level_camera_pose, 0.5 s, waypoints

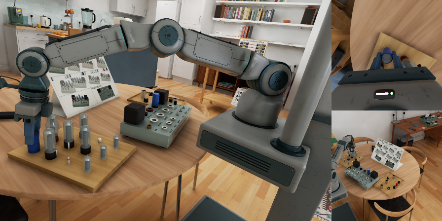R -353 334 531, -12 99 -2, -18 0 98, 31. Base. Camera 1128, 5 35 93, 99 -13 0
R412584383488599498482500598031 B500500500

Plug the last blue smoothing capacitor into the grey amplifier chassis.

R413568383488599498484500599000
